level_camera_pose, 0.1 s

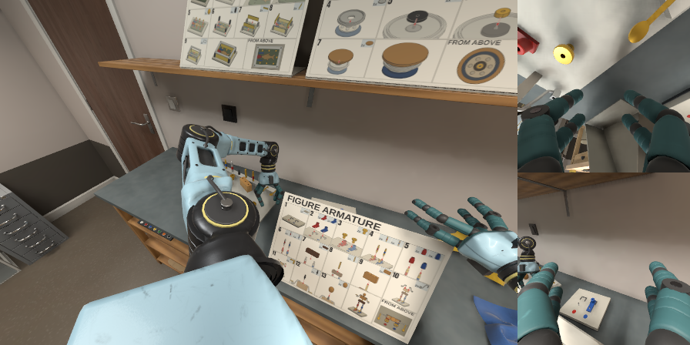R 428 316 262, -5 8 100, 100 0 5, 112, tips 19 -66 131, 19 66 131, -19 66 131, -19 -66 131. L 43 558 507, 3 92 -39, 98 5 20, 51, tips 19 33 131, 19 -34 131, -19 -33 131, -19 33 131. Base. Head 72 38. Camera 654, 0 62 78, 100 0 0
R607579315495508600600500505112t500500500i500500500m500500500r500500500 L511639377503592461598505520051t500500500i500500500m500500500r500500500 B500500500 E500500

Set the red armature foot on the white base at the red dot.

L493640378503588453599503512051i500499500
